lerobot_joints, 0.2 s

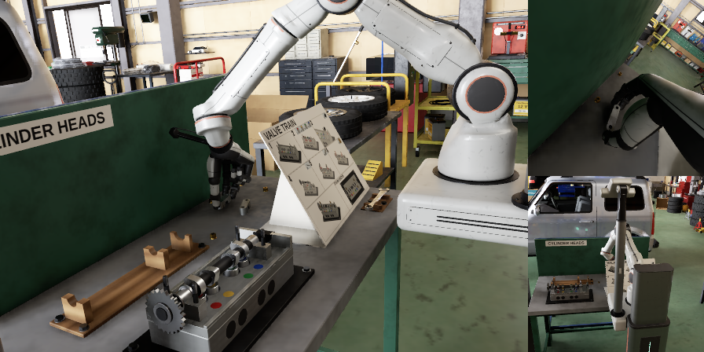R joints -14 46 90 -67 61 115, 715 21 35, 13 2 -99, 16 -99 0, 67, tips 21 22 176, 34 110 178, 9 110 177, -14 59 81, -31 58 74. Torso joints 570. Base. Camera -13 1051 476, 47 -83 -29, -88 -48 -6
{"j1.pos": -13.9, "j2.pos": 45.7, "j3.pos": 90.2, "j4.pos": -66.6, "j5.pos": 61.3, "j6.pos": 115.3, "grip.pos": 49, "thumb_x.pos": 21.2, "thumb_y.pos": 21.8, "thumb_z.pos": 176.4, "index_x.pos": 33.7, "index_y.pos": 109.6, "index_z.pos": 177.7, "middle_x.pos": 9.1, "middle_y.pos": 109.6, "middle_z.pos": 177.4, "ring_x.pos": -13.8, "ring_y.pos": 58.6, "ring_z.pos": 81.3, "little_x.pos": -30.8, "little_y.pos": 58.4, "little_z.pos": 73.6, "t1.pos": 570.3, "forward.pos": 0.0, "left.pos": 0.0, "turn_left.pos": 0.0}

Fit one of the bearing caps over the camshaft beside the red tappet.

{"j1.pos": -17.6, "j2.pos": 42.1, "j3.pos": 94.1, "j4.pos": -66.9, "j5.pos": 60.5, "j6.pos": 115.4, "grip.pos": 38, "thumb_x.pos": 22.4, "thumb_y.pos": 37.3, "thumb_z.pos": 174.6, "index_x.pos": 32.6, "index_y.pos": 101.9, "index_z.pos": 176.8, "middle_x.pos": 9.1, "middle_y.pos": 101.6, "middle_z.pos": 176.4, "ring_x.pos": -14.9, "ring_y.pos": 60.5, "ring_z.pos": 79.9, "little_x.pos": -30.5, "little_y.pos": 58.8, "little_z.pos": 72.1, "t1.pos": 570.3, "forward.pos": 0.0, "left.pos": 0.0, "turn_left.pos": 0.0}
